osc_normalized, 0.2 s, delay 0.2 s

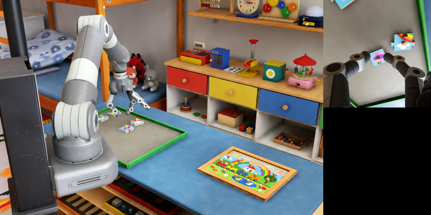R 389 597 87, 0 -1 -100, 100 -7 0, 28, tips 0 -27 175, 30 124 157, 0 24 178, -30 125 157. Base. Camera -130 -1078 845, 37 84 -39, 91 -40 -2

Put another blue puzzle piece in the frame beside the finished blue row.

[-0.137, 0.252, -0.020, -0.006, -0.006, -0.121, 0.63, 0.000, 0.000, 0.000, 0.000, 0.000, 0.000, 0.000, 0.000, 0.000, 0.000, 0.000, 0.000, 0.000, 0.000, 0.000]
